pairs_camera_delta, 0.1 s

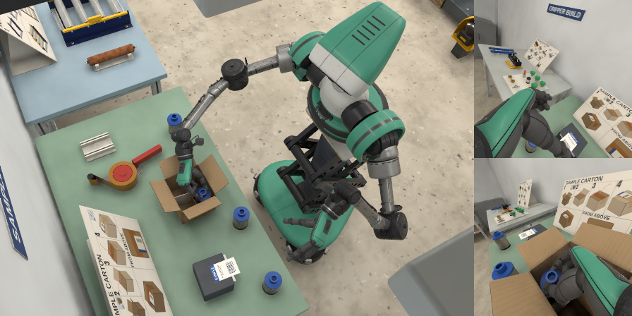R -125 125 1634, 59 66 46, -47 75 -47, 12, tips 15 29 124, 15 65 125, 6 45 63, -10 43 56, -22 42 51. L 153 241 1320, -86 30 42, -5 -86 50, 92, tips 15 12 123, 19 -106 124, 4 -84 123, -13 -92 123, -28 -99 105. Base. Camera 1577, 5 -51 -86

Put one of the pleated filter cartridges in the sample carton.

R: position x=+0 y=+0 z=+0 grip=-12 thumb thumb_x=+1 thumb_y=+14 thumb_z=-4 index index_x=+2 index_y=-14 index_z=-4 ring ring_x=+0 ring_y=+0 ring_z=+0 little little_x=+0 little_y=+0 little_z=+0 | L: position x=+0 y=+0 z=+0 grip=-20 thumb thumb_x=+0 thumb_y=+0 thumb_z=+0 index index_x=-3 index_y=+0 index_z=+0 middle middle_x=+2 middle_y=+40 middle_z=-46 ring ring_x=+2 ring_y=+52 ring_z=-50 little little_x=+7 little_y=+62 little_z=-29 | base forward=+0 left=+0 turn_left=+0.0
